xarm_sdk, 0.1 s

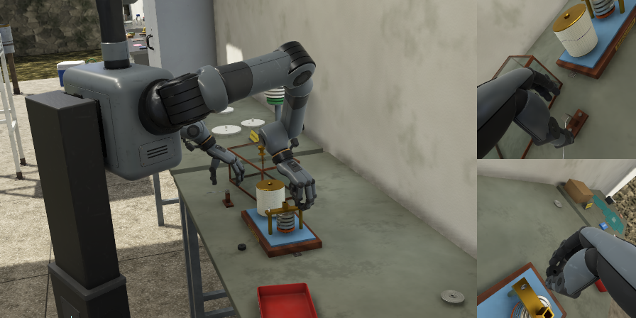R 505 -179 140, 0 -1 -100, -5 -100 1, 17, tips 16 27 123, 25 61 124, 6 60 124, -13 42 57. L 549 225 92, 0 -1 -100, -62 78 -1, 68, tips 17 -4 124, 27 -89 125, 6 -89 125, -16 -88 121. Base. Camera -629 -1216 837, 61 71 -34, 74 -67 -6
right.set_servo_cartesian([504.6, -178.9, 139.7, 179.7, -0.2, -3.0])
right.set_gripper_position(148)
right.move_thumb(16.2, 27.2, 123.3)
right.move_index(24.8, 61.0, 124.3)
right.move_middle(5.6, 60.0, 124.2)
right.move_ring(-13.5, 42.0, 57.1)
left.set_servo_cartesian([548.8, 224.7, 91.5, -179.6, -0.1, -141.6])
left.set_gripper_position(602)
left.move_thumb(16.9, -4.4, 123.7)
left.move_index(27.4, -88.8, 124.6)
left.move_middle(5.6, -88.9, 124.7)
left.move_ring(-16.3, -88.5, 121.1)
base.move(0.0, 0.0, 0.0)

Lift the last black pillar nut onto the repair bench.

right.set_servo_cartesian([484.9, -200.9, 120.5, 179.7, -0.2, -25.5])
right.set_gripper_position(15)
right.move_thumb(17.9, 47.7, 116.7)
right.move_index(23.8, 50.2, 121.2)
right.move_middle(5.6, 49.9, 119.7)
right.move_ring(-13.3, 41.3, 57.6)
left.set_servo_cartesian([548.8, 224.3, 91.6, -179.6, -0.1, -141.6])
left.set_gripper_position(601)
left.move_thumb(16.8, -4.5, 123.7)
left.move_index(27.4, -89.3, 124.6)
left.move_middle(5.6, -89.1, 124.7)
left.move_ring(-16.1, -88.7, 121.1)
base.move(-0.1, 0.0, 0.0)
